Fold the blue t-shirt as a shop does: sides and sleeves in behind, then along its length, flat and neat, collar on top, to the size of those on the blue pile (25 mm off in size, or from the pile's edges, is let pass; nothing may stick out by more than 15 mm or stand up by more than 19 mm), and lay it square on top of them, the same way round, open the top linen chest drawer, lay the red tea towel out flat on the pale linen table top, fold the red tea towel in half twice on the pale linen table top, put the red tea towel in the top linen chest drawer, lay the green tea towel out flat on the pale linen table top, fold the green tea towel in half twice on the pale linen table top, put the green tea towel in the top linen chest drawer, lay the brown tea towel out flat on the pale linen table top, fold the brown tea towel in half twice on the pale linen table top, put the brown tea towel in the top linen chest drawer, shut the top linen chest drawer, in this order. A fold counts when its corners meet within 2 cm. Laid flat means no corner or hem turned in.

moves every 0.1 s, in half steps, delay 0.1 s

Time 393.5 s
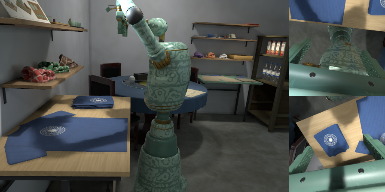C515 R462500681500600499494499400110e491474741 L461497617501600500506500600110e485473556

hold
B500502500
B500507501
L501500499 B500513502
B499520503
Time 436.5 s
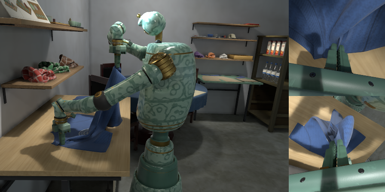C515 R460546580500600500568499427004e448509650 L394649522500600500572500431004e455573490

hold
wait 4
R493498510500496503500 L504486493499496501500
R488496522502492507500 L505468486500494503500
R485496527502490510500 L504456484500492506500
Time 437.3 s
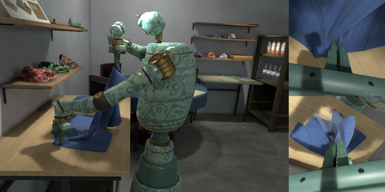C515 R458546583498600500570501429004e448509652 L394646521498600500574501433004e456573486

R485494527502490510500e519490529 L505452486500492506500
R485494527502490510500e521488531 L505452486502492504500
R485494527502492510500 L504452484502492504500
R484494526502492507500e518498531 L504452484502492504500
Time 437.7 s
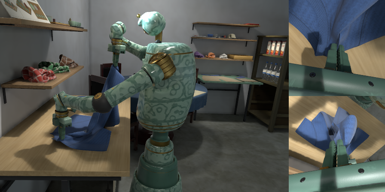C515 R455545588491600500574507434004e452508658 L395636518494600500578505437004e457571477

R482494525502490507500e521494528 L505454486500492506500
R482494525502490510500 L505454486500492506500
R484494526502490510500 L505452486500494506500
R484492526502490510500 L505450486502494504500
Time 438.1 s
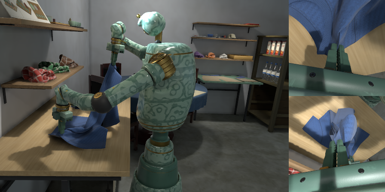C515 R451544594485599500578512439004e456508664 L396626515489599500581509442004e458568470

R482492525502490510500 L508452486502492504500
R482492525502492510500e520498525 L507452484500492506500
R482492525503492508500e522494523 L507452484500492506500
R482492525503490508500 L507450484502492504500
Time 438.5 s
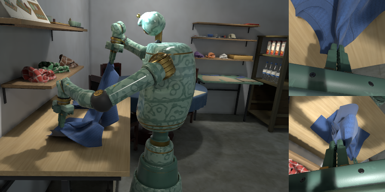C515 R447542599479598500581518444004e460508669 L397615512485599500583513446004e459564463

R481492523502490510500 L508452486500492503500
R479492525500492508500 L507450484499492504500
R481492523500492508500 L507450484500492506500
R481490523502490510500 L507448484500492506500
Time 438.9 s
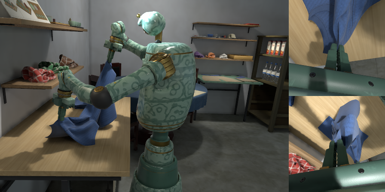C515 R442541604473596499584523450004e463511673 L399605508481598499586516451004e460559458

R482490522502490510500 L507448484500494506500
R481490523503490508500e520502519 L508448486503492506500
R479490525506492508500 L508450486504490507500
R481488523506492508500 L508448486504490510500
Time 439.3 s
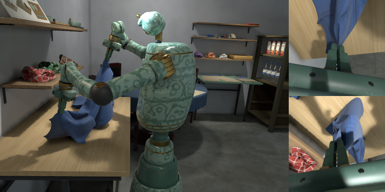C515 R438539609467595499585529457004e466512677 L400594505476597500588521457004e461554453

R479488522504490510500 L507448484504490510500
R479490522504490510500 L507446484504490510500
R479490522506490508500 L508446486504490510500
R479488522506490508500 L508446486504490510500
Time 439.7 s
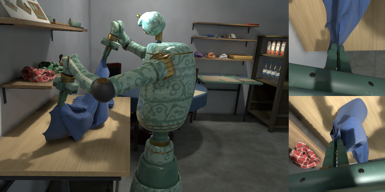C515 R433537614462592500586536464004e468515679 L401583502469595501589529464004e463548448

R479486522506490508500 L508446486504490510500
R478486523504492510500 L511444486504490510500
R478486523504492510500 L511444486504490510500
R478486520506490508500 L511444486504490510500
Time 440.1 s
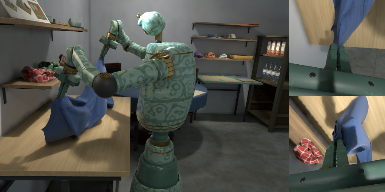C515 R428535619456590500586542471004e470517681 L403571499462592501588537471004e466543444

R478486520506490508500 L509446484504490510500
R477486522504490510500 L509444484504490510500
R477484522504490510500 L509444484504490510500
R477484522506490508500 L511442486504490510500
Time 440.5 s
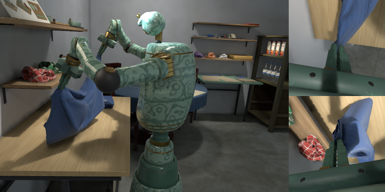C515 R423532623451587500585548479004e471520682 L405560496455589501587544479003e469537440

R476484519506490508500 L512442484504490510500
R476484519504492510500 L512442484504490510500
R475482520504492510500 L512442484504490510500
R475484520506490508500 L512442484504490510500
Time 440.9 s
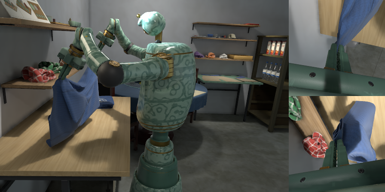C515 R418529628446584499583554487004e472522683 L408548493448586501585551487003e472531438

R475484520506490508500e497516500 L512440484504490510500
R475482520506490511500e494520497 L512440484504490510500
R475482518504492510500 L512440484504490510500
R475482518504492510500 L514440483503490511500
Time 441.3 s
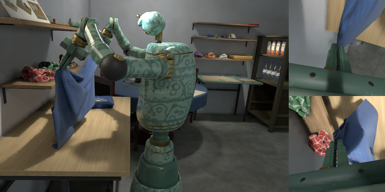C515 R412525632441581498581559495004e471526683 L410535489442582499582558495003e475525436

R474482519506490508500 L514440483503490511500
R474480519506490508500 L515440484504490510500
R475482518504492510500 L514444485506490508500
R486488512 L508464491503494506500
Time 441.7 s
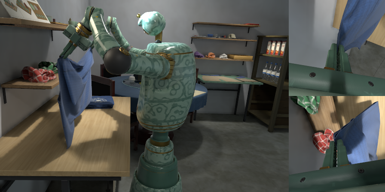C515 R406522636437577497577563503004e470529682 L413523486437577498577563503003e478519434

L503486497
R501498499501500501500
hold
hold
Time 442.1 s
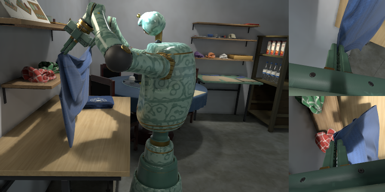C515 R406521636436576497576564503004e469529682 L413521485436577497577564503003e478518434

hold
hold
hold
hold
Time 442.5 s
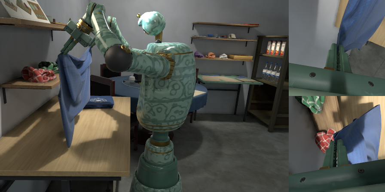C515 R406521636436576497576564503004e469529682 L413521485436577497577564503003e478518434

hold
hold
hold
hold
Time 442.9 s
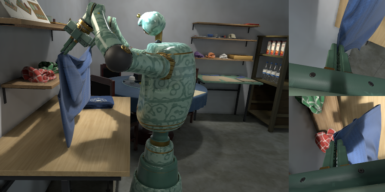C515 R406521636436576497576564503004e469529682 L413521485436577497577564503003e478518434

hold
hold
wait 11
R502498504 L501498496
R500498508 L501498493
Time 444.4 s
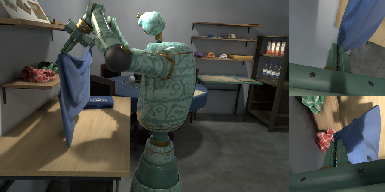C515 R406521636436576497576564503004e470529682 L413521485436577497577564503003e478518434

R499498510 L503498491
R500498508 L503498491
R502500510 L501500493
R502500510 L501500493
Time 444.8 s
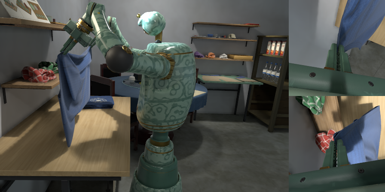C515 R406521638436577497576564503004e470529683 L413521484436577497577564503003e479519433

R502498507
hold
L501498499
hold
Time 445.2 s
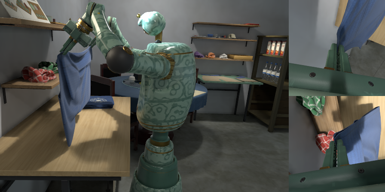C515 R406521639436577497576564503004e471530683 L413521483436577497577564503003e479519433

hold
hold
hold
hold
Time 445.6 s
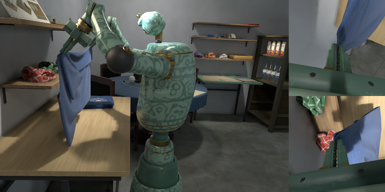C515 R406521639436576497576564503004e471530683 L413521483436577497577564503003e479519433

hold
hold
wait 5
R480500501 L480500498
R459502500 L459502497e473514513
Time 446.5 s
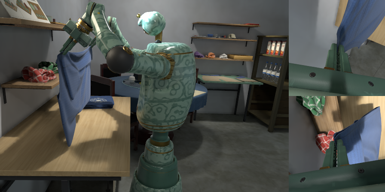C515 R406521639436576497576564503004e470530682 L413521483436577497577564503003e479519434

R448506500 L448506497e469520521
R448508500 L449508496
R453508500 L455510496
R459510500 L459510497
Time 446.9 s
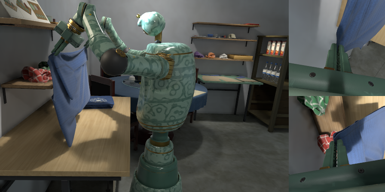C515 R394523639436577497577564503004e463533677 L402523482437577497577563503003e472522438

R459512500e474524472 L459512497
R458514498e475522474 L458514498
R455518498e475522471 L455518498
R455520498e477522472 L455522498
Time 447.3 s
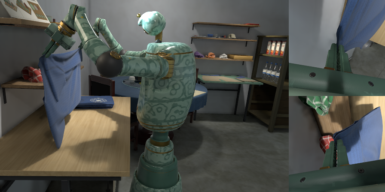C515 R385526639436577497577564503004e458537671 L393526482437577497577564503003e468526441

R455524498 L456524497
R458530498 L459530497
R467534499 L466534498
R477538501 L477538498
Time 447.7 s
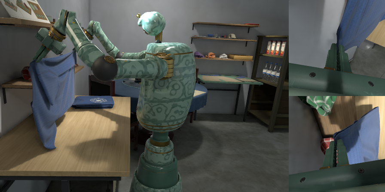C515 R376532638436577497577564504004e454542666 L383532481436577497577564503003e464530444

R492544500 L492544500
R503550500 L501550501
R507558501 L506558500
R507562501 L508562500
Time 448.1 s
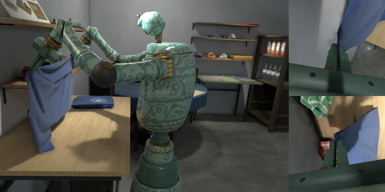C515 R374542638436577497577564504004e457549668 L381542481436577497577564503003e466536443

R508562500 L508564500
R510558501 L510560498
R516554501e526538508 L516556498
R518550501 L520548499
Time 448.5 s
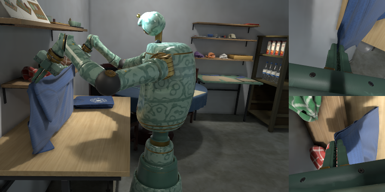C515 R376556638436577497577564504004e462557670 L383556481436577497577564503003e470543440

R526546502 L525544499
R533544501 L531544502500498500500
R540542502 L537542502
R544542503 L542542502
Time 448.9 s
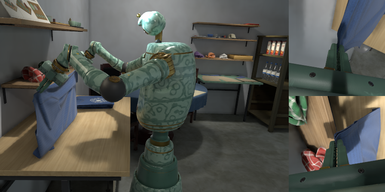C515 R381566638436577497576564504004e470562674 L389566481436577497577564504003e475547437

R547540503 L547540500
R548540502 L550540500500500500500
R551540502 L551540502
R552538503 L552540503
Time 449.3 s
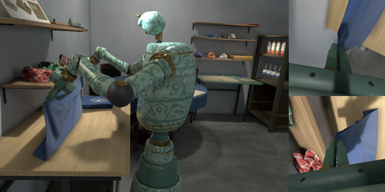C515 R391575639436576498576565504004e480565680 L399575482436576497576564504003e483549432

R552538503 L554540501
R552538503e553504523 L552540500
R550540503 L548540502
R544538500 L542538502
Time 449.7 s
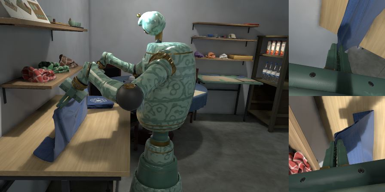C515 R402583639436576497576564504004e492565685 L410583482436576497576564504003e491550428

R527524501 L527522501
hold
hold
hold
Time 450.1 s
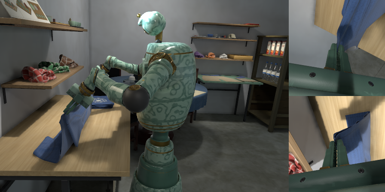C515 R407587640436577497577564504004e495564687 L414587483436577497577564504003e494551427

hold
hold
R501498501
hold
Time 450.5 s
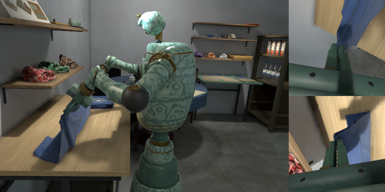C515 R407587640436577497577564504004e495564687 L414587483436577497577564504003e494551427

R501498501
hold
hold
hold
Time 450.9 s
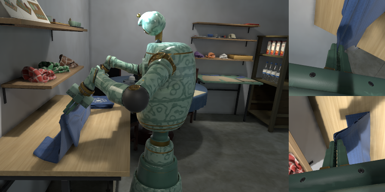C515 R407587640436577497577564504004e495564687 L414587483436577497577564504003e494551427

hold
hold
hold
hold
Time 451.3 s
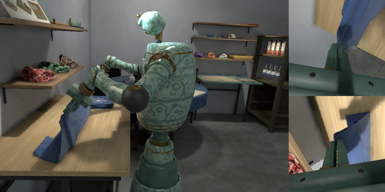C515 R407587640436577497577564504004e495564687 L414587483436577497577564504003e494551427

hold
hold
hold
hold
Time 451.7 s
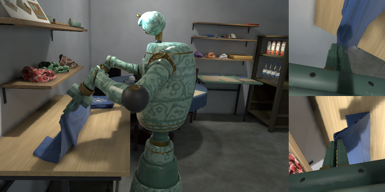C515 R407587640436577497577564504004e495564687 L414587483436577497577564504003e494551427

hold
hold
hold
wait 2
R518516501 L518518501
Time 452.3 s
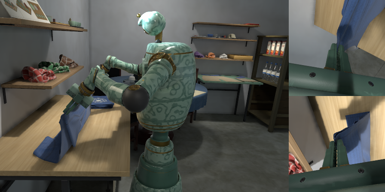C515 R407587640436577497577564504004e495564687 L414587483436577497577564504003e494551427

R535534500 L535536500
R545542502499498499500 L544542500500500500500
R545542502 L544540500
R542542502500500497500 L542542502
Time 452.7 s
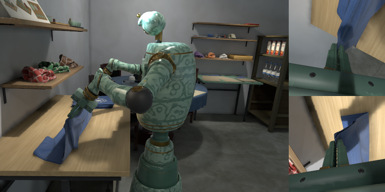C515 R414594640436577497577564504004e504562690 L421594483436577497577564504003e499551426

R542542502 L542544502500500497500
R541542503 L541542500
R542542502501500499500e537498505 L542542502
R542542502 L542542502
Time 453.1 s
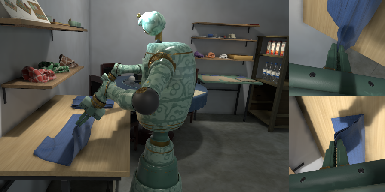C515 R423603641437578497577563504004e511560692 L430604483437578498578563503003e504552425

R542542502 L544542500499498499500
R541542503501500499500 L542542502500498497500
R542542502500500497500 L542542502
R542540502 L541542500
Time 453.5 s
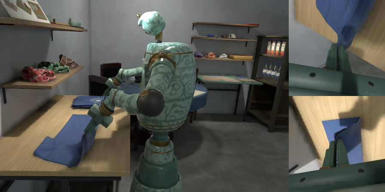C515 R432612641438578497578562504004e519560692 L439613484438578497578562504003e508553424

R541540503 L541542500
R541542503501500499500 L541542500500500497500
R541544503 L544544500
R542544502500500497500 L544546500500500497500
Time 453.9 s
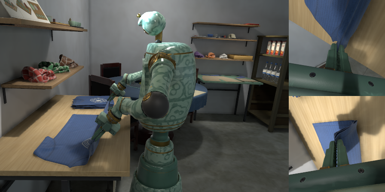C515 R441621641439579497579561504004e528562690 L448621484439579497579561504003e512555424

R544546503 L544548500
R544546503 L544546503500500497500
R542544502501502499500 L544544503
R541542503 L542542502
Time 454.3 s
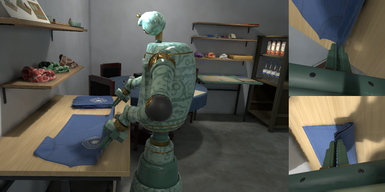C515 R450631642440580497580560504004e537564687 L457631484440580497580560504003e515558425

R540538502500500497500 L540538502500500497500
R537532502 L535534500
R533528501500500497500 L533530501
R530524503 L531524502
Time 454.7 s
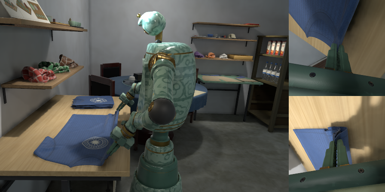C515 R458639642441581497580559504004e543565684 L465639485441581497581559504003e518561426

R528520502 L530520501
R526518502 L527516501
R524516501 L524514501
R523512502 L523512499
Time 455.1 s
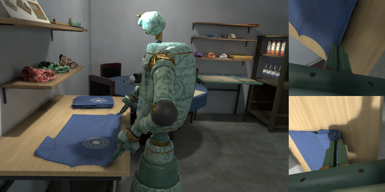C515 R464643643441581497581559504004e548565682 L471643485441581497581559504003e520563427

R518508501 L520510499
R511504500
hold
hold
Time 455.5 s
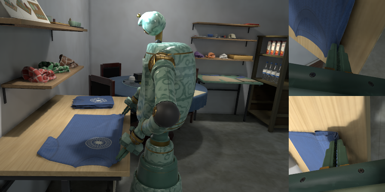C515 R467645643441581497581559504004e550564681 L474645485441581497581559504003e521563427

hold
hold
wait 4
R500500500500500500510 L503500500500500500510
R500500500500500500505 L503500500500500500505
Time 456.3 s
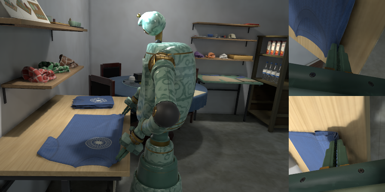C515 R467645643441581497581559504009e550564681 L474645485441581497581559504009e521563427

R500500500500500500506 L500500500500500500506
hold
hold
hold
